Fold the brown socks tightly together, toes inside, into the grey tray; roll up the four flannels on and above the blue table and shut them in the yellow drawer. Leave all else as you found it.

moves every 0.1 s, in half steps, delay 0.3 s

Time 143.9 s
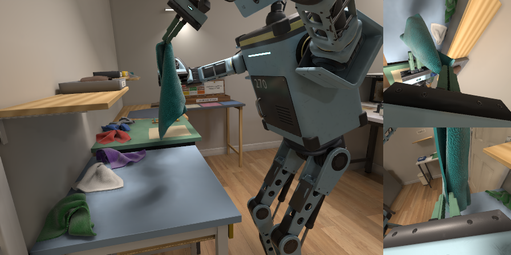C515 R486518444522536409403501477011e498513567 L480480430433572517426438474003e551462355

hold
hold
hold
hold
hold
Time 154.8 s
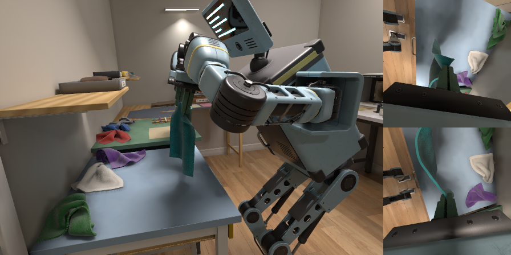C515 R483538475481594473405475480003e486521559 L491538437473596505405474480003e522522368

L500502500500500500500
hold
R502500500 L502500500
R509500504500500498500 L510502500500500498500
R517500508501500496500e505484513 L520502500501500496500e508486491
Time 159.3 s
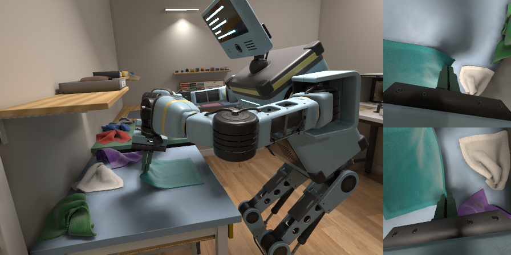C515 R444585470483595474405477480003e485543554 L453585426475597505405476480003e521538369

hold
R500500500
hold
hold
hold
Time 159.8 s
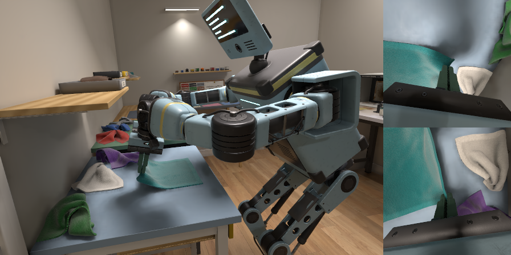C515 R442586469482595474405476480003e485543554 L451586426474596505405475480003e521539369

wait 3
E500502
E500517
E500541
E500559
E500556
hold
hold
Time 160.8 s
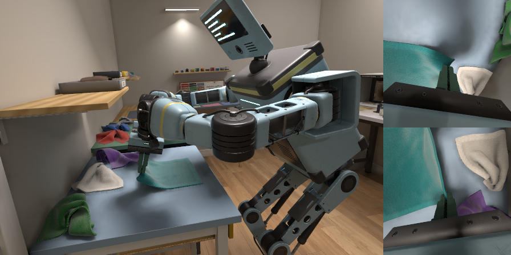C515 R442586469482595474405476480003e485543554 L451586426474596505405475480003e521539369

hold
hold
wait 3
R500502500499500504500 L502504500499500504500
R502506500498500510500 L504508503498500508500
R506510501495500515500 L505510503497500514500
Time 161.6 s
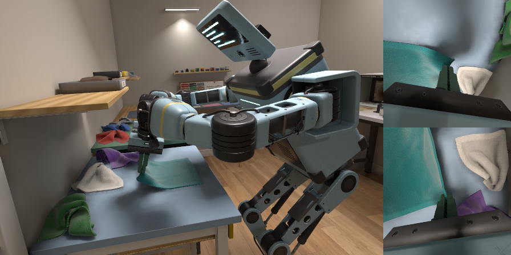C515 R442586469482595474405476480003e485543554 L451586426474596505405475480003e521539369

R508512502494500519500 L505512503496500518500
R508512502496500520500 L510512502496502520500
R510512502496500520500 L512512502498502520500
R512510500496500520500 L512512502498500520500e514506481
R514508501496500522500 L514510503496500520500
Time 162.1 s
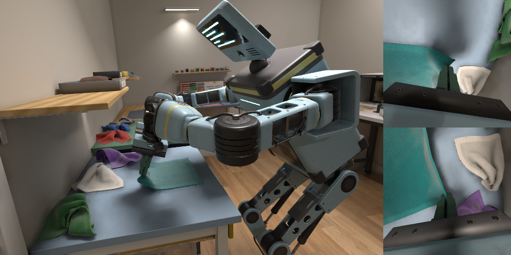C515 R443588470472592471408466481003e486545558 L452588426465594503408466480003e523540367

R516510503496500520500 L516508503496500522500
R519510506496500520500 L520508504496500522500
R519510506496500520500 L522510504496500520500
R522510504496500520500 L522512504494500519500
R522512503496500518500 L522514504496500518500
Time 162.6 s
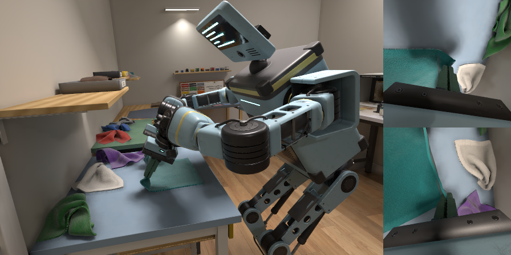C515 R447591470456584467416449483003e488549564 L456591427448585500416449482003e527543362

R524514503497500516500 L523514505497500516500
R523516505497500516500 L523516505497498514500
R523518507497500514500 L522516504497498514500
R518516504498500510500 L518516504498500512500
R512510500498500508500 L514512503498502508500
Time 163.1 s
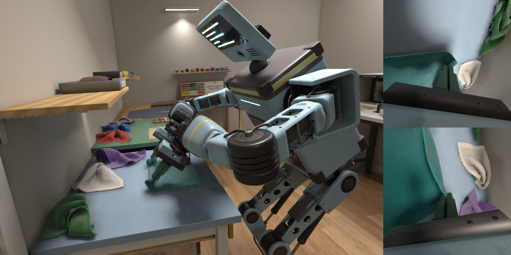C515 R453594471442573464426434485003e491554568 L462594428434575497426435485003e530548359

R508506502 L506506501499500504500
L502500500
R500500500
hold
L500500500
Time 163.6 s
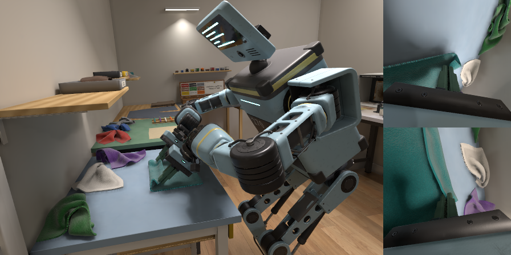C515 R457597472436567463432428486003e494558570 L466597429428569496432428486003e531552359

R506502501 L506502501
R512504502502500500505 L512504502500500500510
R512504502 L512504500498500500506
R508500502500500500507 L508502500498500500509
R504498501 L506498501
R504494501500500498505 L504494503500500500506
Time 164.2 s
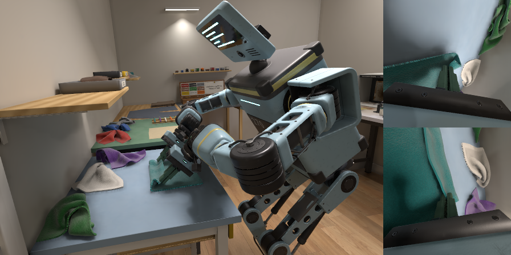C515 R459597473436567463432428486007e494559570 L468597430428569496432428486004e532552359

R510490502 L508488502500500498500e498488498
R516484503500500498503 L516486503501500496503e499484496
R522480504501500496500 L522482504501500496500
R522480504501500494505 L523480505501500494506
R514478503503500486500 L514476503502500488500
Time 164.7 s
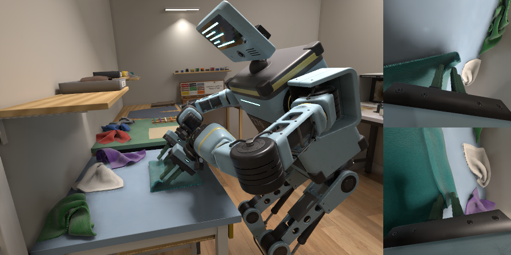C515 R461596473436568464432428486019e494558571 L470596430428570495431429486018e531551359

R504474501504500478505 L504474503504500480504
R496474497505500477500 L494474501505500477500
R493474494505500475505 L490474500505500475505
R489476494505500475500 L487476501505500475500
R485478493505500475503 L485478501506500473503
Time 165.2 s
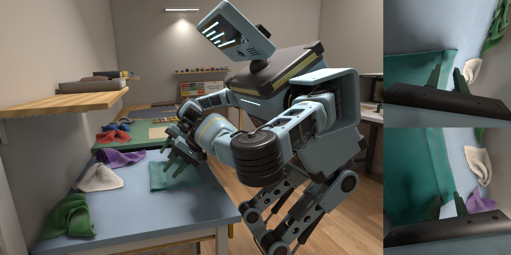C515 R465589474446576465423438484032e492552570 L474590431437578497423438484031e530545358

R485488495506500473500e486474479 L485488501506500473500
R485496493506500471500 L484496501506500473500
R483498492506500471500 L482498500506500471500
R481500494506500473503 L478500497506500471503
R477500493506502473500 L476500497506500473500
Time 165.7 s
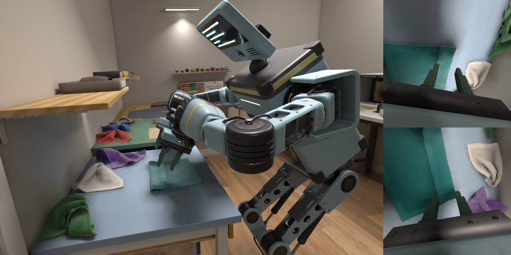C515 R462585472464588469412457481040e489547566 L470585431456590501411457482039e527541361

R475502493506500473500 L474500497506500473500e480490527
R475500493506500473500 L474500497507500475500e480490528
R475500493505500475500 L474500497505500477500
R479498494504500480500 L480500498504500480500
R487500495502500488500 L486500499503500486503
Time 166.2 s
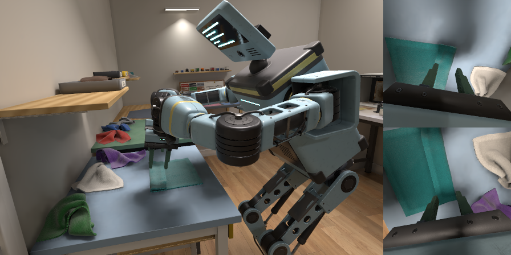C515 R456584470489596475403484480043e485544557 L464584431483598506403484480042e522539367

R495500497501500494500 L492502498
hold
hold
hold
hold
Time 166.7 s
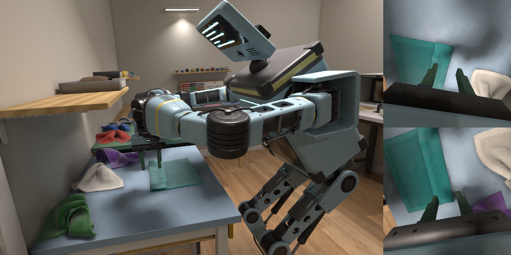C515 R451584469505597478402500479043e484543549 L460584430498599510402500480045e518538374

hold
R502506498500500500507 L503504505500500498504
R509512496500500500518 L507510508500500498515
R513518495500500498500 L510516510
R516522493500500498514 L514520513500498498512
R516524493500500498500 L512524513503498496500
R513528495500500498507 L510526510503500496507
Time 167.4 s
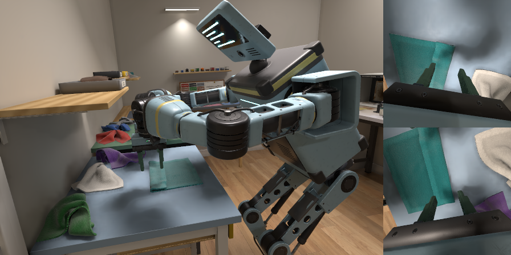C515 R453586468505597478402501479061e484544549 L460586431499599510402501480060e518540374

R509530496500502498500 L509528506
R507530497500502498500 L505530505500500498500
R504530499500500498500 L504530503
R502530500 L504530501
R502524502 L502524498
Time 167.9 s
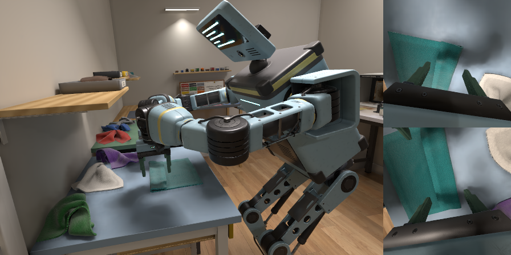C515 R456593467507597479402502480079e484547549 L463592434501599511402503479079e519543374

R500516502 L500518500
R500508500 L500510500
R500504500
hold
hold
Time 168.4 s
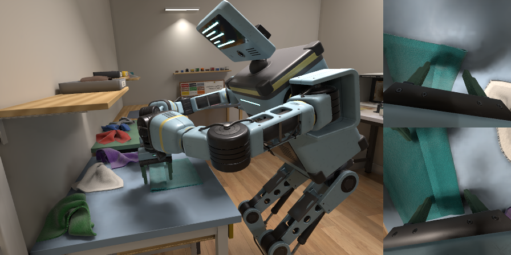C515 R457599467508597479402503480079e485551549 L464599434501599511402504479079e519547374

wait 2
R500502498 L500502500
L500504500
L500504500
R500502500 L500502502
R500504500 L500502502
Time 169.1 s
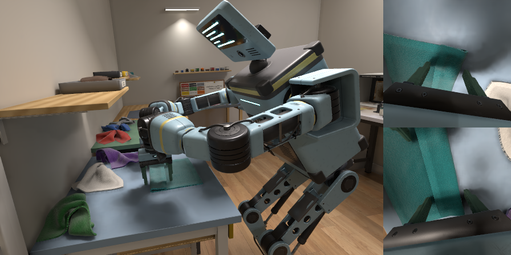C515 R457600467508597479402503480079e485551549 L464600434501599511402504479079e519547374

R500504500 L500504500
hold
R500502498 L500502500
hold
hold
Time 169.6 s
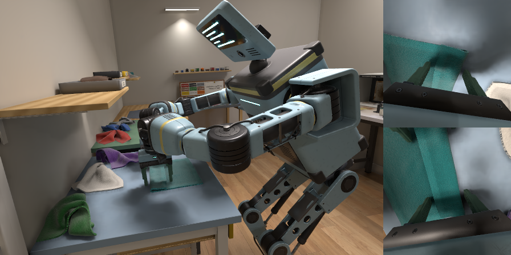C515 R457601467508597479402503480079e485551549 L464601434501599511402504479079e519548375

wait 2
R500502500 L500502500
hold
R500502500 L500504500
R500502500
R500504500 L500504500
R500504500
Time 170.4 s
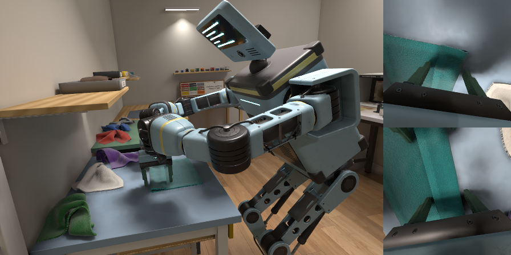C515 R457601466508597479402503480079e485552548 L464601434501599511402504479079e519548375

L500504500
hold
L500504500
hold
hold
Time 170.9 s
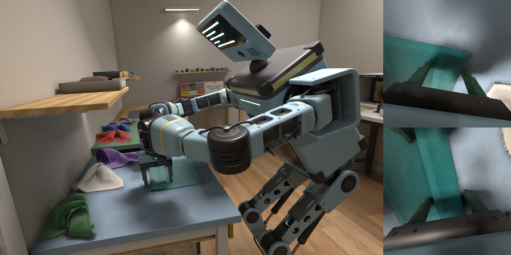C515 R457602466508597479402504480079e485552548 L464602434501599511402504479079e519548375

L500502500
R498500500500500500492 L498500500500500500492
R496500499 L496500499
R492500498500500502488 L492500498500500500484
R490500498 L492500498
R492500498500500500490 L492500498500500502477
R492500498500500500490 L490500498
R493500496500500500492 L490500498500500500490
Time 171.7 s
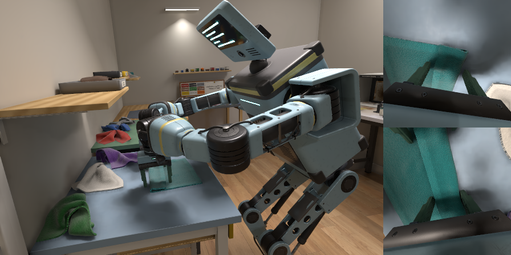C515 R456601466508597479402503480063e485552548 L463602434502599511402504479072e519548375

R491500496 L492500498500500500490
R490500498500500500492 L492500498500500500490
R492500498 L492500498500500500490
R492500498500500500493 L492500498500500500495
R492500498 L492500498
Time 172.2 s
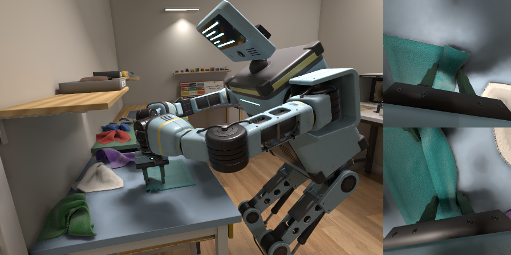C515 R454601466508597479402504480039e485551546 L461602433501599511402504479039e518548376

R492500498500500502492 L490500498500500500490
R492500498 L490500498500500500490
R492502498500500500493 L492500498500500500495
R492502498 L492500498
R492500498500500500496 L492500498500500502496
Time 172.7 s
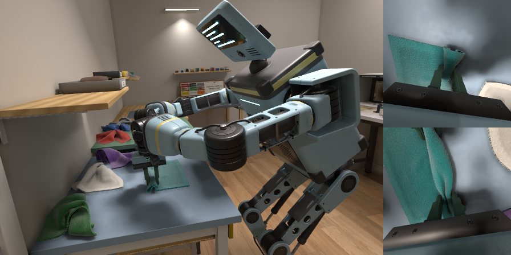C515 R452601465507597479402503480023e485551545 L458602433502599511402504479022e518548378

R492500498 L494500501
R494502499 L496502501500500500500
L496502499
hold
hold
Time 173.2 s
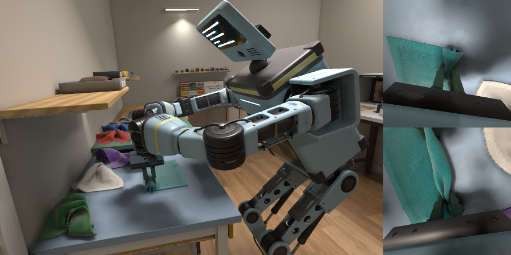C515 R449601465508597479402503480016e484550543 L457601433501599511402503479014e517547379

hold
R500498502499500504497 L500498500499500506500
R500496502498500510504 L500494498498500512496
R500494502496500518500 L500490498496500518500
R502492502496500522500 L500490498496500522500
R502492502495500523500 L502490498493500523500
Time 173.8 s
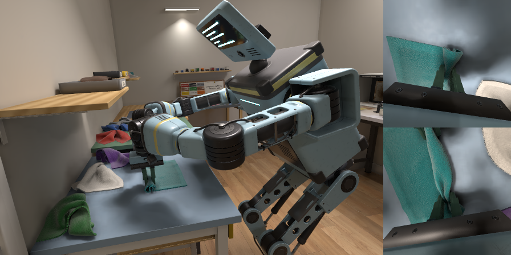C515 R449601465505597478402501480014e485550545 L456601433498599511402501479014e518547378

R502492502497500524500 L502492498493500523500
R502494502497500526500 L502492498495502525500
R502494502495500525500 L502494498495500523500
R504494501495500523500 L504496501495500523500e512496480
R504494501495500523500 L504496501495500525500
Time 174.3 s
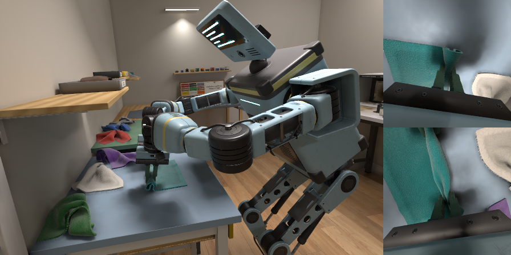C515 R450599465487596475404482480013e485550551 L457599432480598506404482480013e520547372

R504496501495500525500 L506494501495500525500
R504498503495500525500 L506496501495500523500
R505498503497500526500 L506496501495500523500
R506498501497500526508 L506498499493500523500
R506498501495500523500 L506500499493500523500
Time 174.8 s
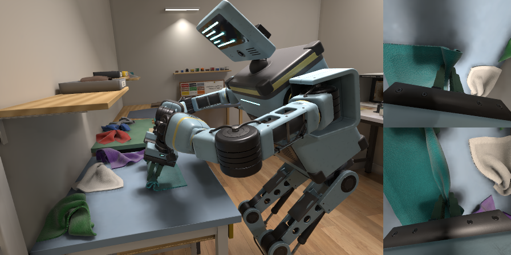C515 R451597465466589470411459481012e487551558 L458597433458591502411459481013e524547367

R506500501495500523500 L506502501495500525500
R508502502495500525500 L508502502495500525500
R508502502495500525500 L506502499495500523500
R506502501496500520500 L506502499496500520500
R504502501497500514500 L506502501497500514500e502504498
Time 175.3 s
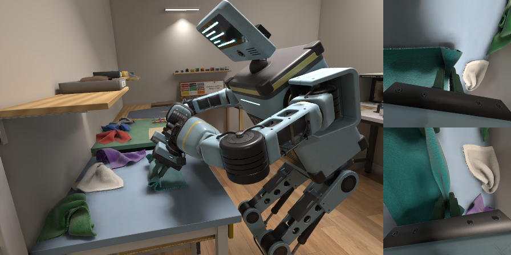C515 R453597466445576466424437484012e490556563 L460597433436577497424437484012e527551364

hold
L500500500500500502500
hold
hold
R498500502500500500510 L498500500
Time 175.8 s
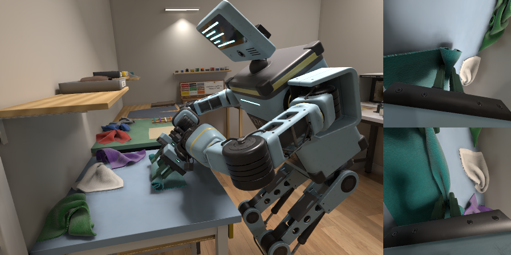C515 R454597466435567463433427486012e491559564 L461597433427568496433427486012e528552363

R496500501 L496500499500500498510
R496500499500500498500 L496498501501500496500
R498498500501500496507 L496498501501500496511
R498496500501500496500 L498498500501500496500
R500498500503500495506 L500496500501500494506
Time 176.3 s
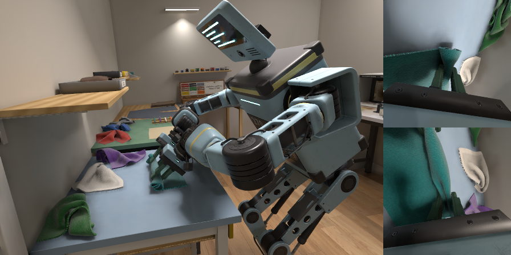C515 R453597466435567463433427486022e491559564 L460598433427569496432428486022e528552363

R502492500502500492500 L502492500502500492500
R506488501502500490500 L506490501500500490500
R512480502502500488500 L512480502502500488500
R516474501503500486503 L515474505503500486503
R520474504503500484500e491472496 L520474504503500484500
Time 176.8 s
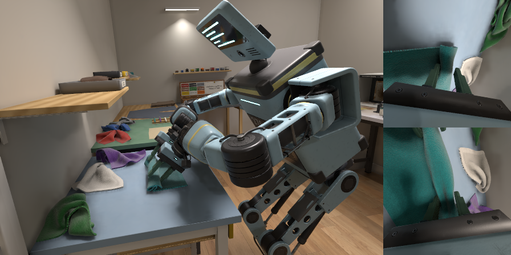C515 R453596466439571464429432485035e491557563 L460596433432573496428432485035e527551364

R523478505504500482497 L524478503504500482500
R527484508505500477500 L528484502504500478500
R531490510506500473500 L531490500506500473500
R530492514506500473500 L533492501506500471500
R531494517506500471500 L535492499506500471496
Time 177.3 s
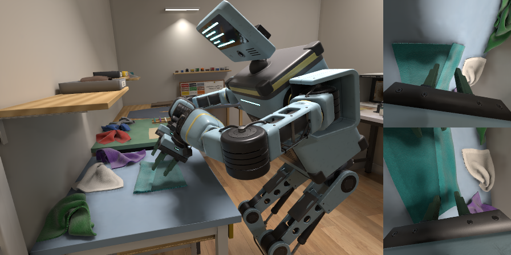C515 R459590467451580467419443483035e489551563 L466590434443582499419443483038e526546363

R533496517506500471500 L537494500506500471500
R534496515506500471500 L537496500506500473500
R532500513506500471500 L536500501506500473500e500492498
R531504510506500471500 L535504501506500471500
R529512508506500473500 L530512502506500471500
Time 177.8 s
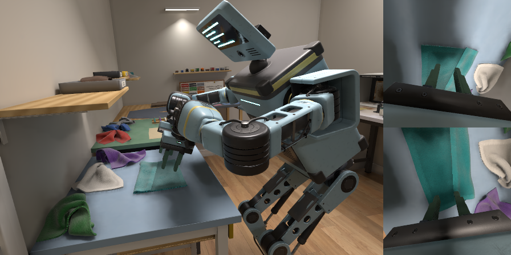C515 R467588471474592472407468480035e488548564 L475588434467594504407468481034e526543362

R527518506506500473500 L525520505506500473500
R522518504505500477500 L519520506505500477500
R516516501503500484500 L515514505503500484500
R508510500502500492500 L508508502502500492500
hold
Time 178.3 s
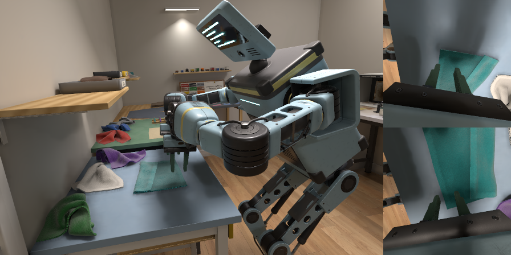C515 R475590474499597477402494479035e488548563 L484591435492599509402494480034e526544363

L500500500
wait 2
R499502504500500502500 L502504502
R497508505499500504497 L503508507499500504500
R496514509499500506500 L504514511499500506500
R496516509499500506500 L503518513499500506500
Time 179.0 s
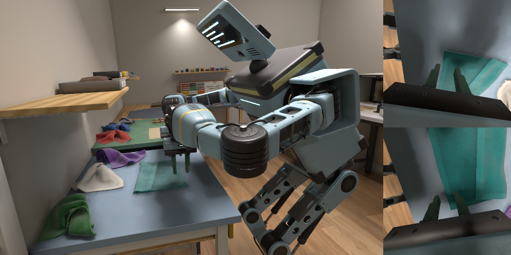C515 R477592474504597478402500479035e488550562 L485592435498599510402500480034e526545364

R494520507499502506500 L502520509499500506500
R495522505499502506500 L501522504498500508500
R500522502499500504500 L500524502
R500522500 L500524502
R500518502 L500518500
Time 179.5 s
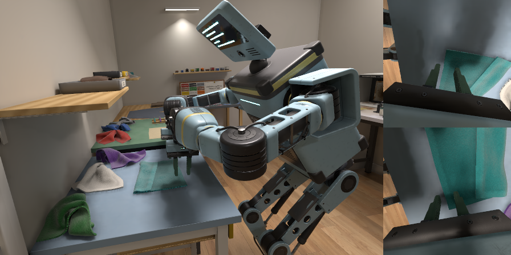C515 R476596476499597477402494480032e490552565 L486596438493599509402494480034e526548364

R500514500 L500514500
hold
R500502500
hold
hold
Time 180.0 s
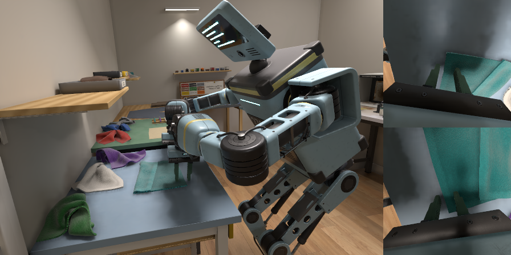C515 R476601476498597477402493480032e490554565 L486601438491599509402493480034e526550365

hold
R500502500 L500502500
R500504500 L500504500
R500504498 L500506500
R500504498 L500506500
R498506500
hold
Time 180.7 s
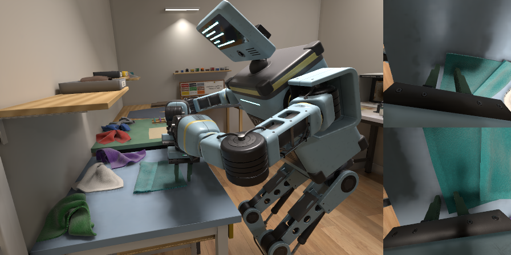C515 R476602476498597477402493480032e490554565 L486602438491599509402493480034e526550365

hold
R498504500500500500495 L498504500500498500493
hold
R496504499500500500494 L496504499500500500494
R494504499 L496504499
R494504499500500500490 L496504499500500498492
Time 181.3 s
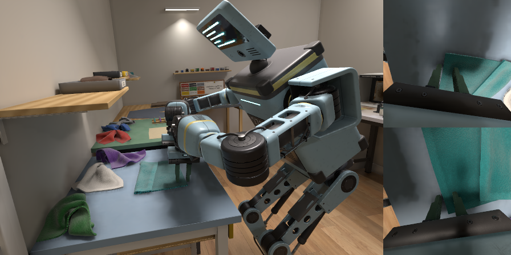C515 R475602476498597477402493480027e490554565 L485602438491599509403493479027e526550365

R494504499500500500490 L494504499
R496506499500500500497 L496504499500500498496
R496504499 L494504499
R496504499502500500497 L494504499500500500497
R494504499
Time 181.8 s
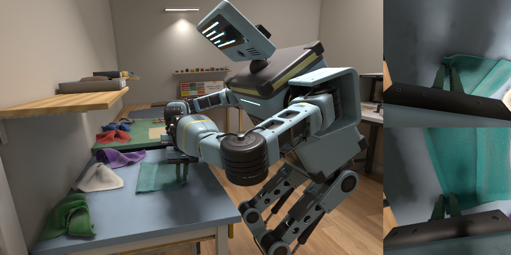C515 R474601476497597476402493480010e490554565 L484602438491599509402493479010e526550365

R494504499500500498500 L496506497
R494504501 L495504497
R494504501 L495504497
R494506499500500500490 L496506499
hold
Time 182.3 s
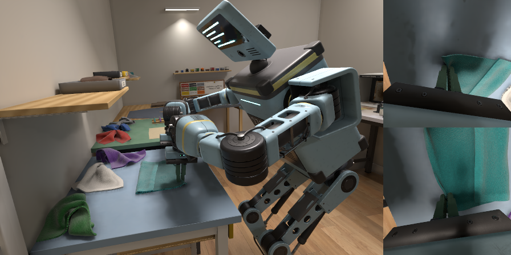C515 R473601476498597476402493480006e490554564 L483602437491599509402493479005e526550365

R500504502 L498504500
hold
R498506502
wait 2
R504496501 L500496498
R508486500 L501484496
R513470499 L503468495
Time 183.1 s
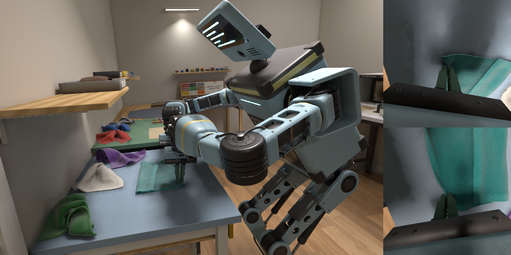C515 R473601475498597476402493480004e490554564 L483602437491599509402493479005e526550365

R515458499502500500500 L505456495
R512454500 L507452497
R510452500 L504452499498502500500
R508452502500500502500 L504452499
R506452501 L506452499500500502500
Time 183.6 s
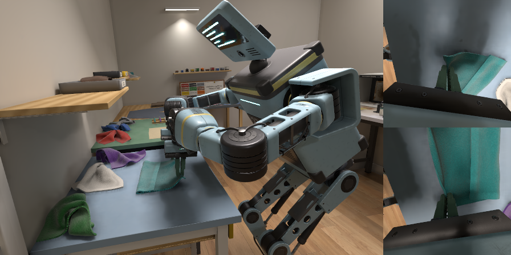C515 R475594475498597477402493480004e489552564 L484594437491599509402493479005e526548364

R506454501 L506452501
R504452501 L504454501
R504452503500500502500 L504452501
R504452503 L506452501500500502500e498468498
R505452503 L506452501
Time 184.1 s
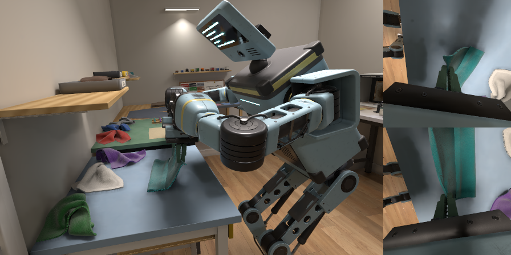C515 R477581475497597477402492479004e488546563 L485581437490599508402492480005e525541364

R506452501500500502500 L506452499
R505454503 L508454500498500502500
R507452504 L510454502
R509454504502500502500 L510454502
R510454502 L510454500500500502500
